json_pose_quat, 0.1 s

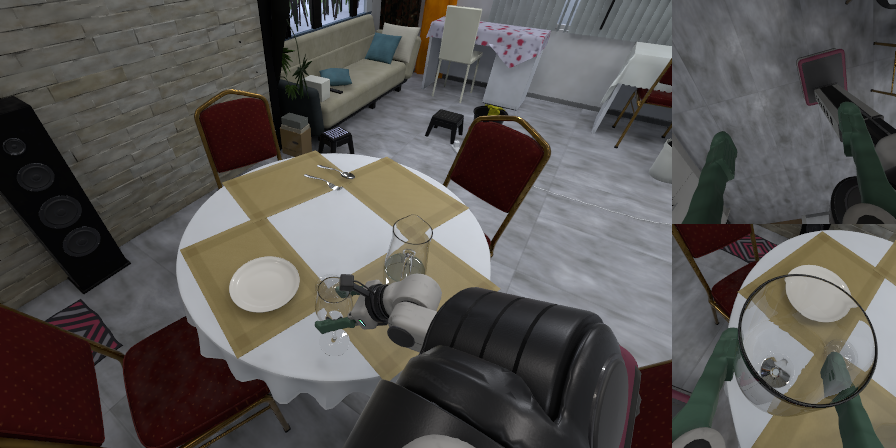R 340 -398 183, 75 13 -64, 17 -99 0, 81. L 271 287 602, 0 0 -100, 0 -100 0, 100. Camera 99 -68 794, 43 -60 -67, -81 -58 0
{"right": {"position": [0.340, -0.398, 0.183], "rotation": [0.035, -0.903, -0.078, -0.421], "gripper": 0.081}, "left": {"position": [0.271, 0.287, 0.602], "rotation": [0.000, 1.000, 0.000, 0.000], "gripper": 0.100}}

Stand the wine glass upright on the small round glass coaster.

{"right": {"position": [0.350, -0.409, 0.183], "rotation": [0.028, -0.904, -0.062, -0.421], "gripper": 0.070}}
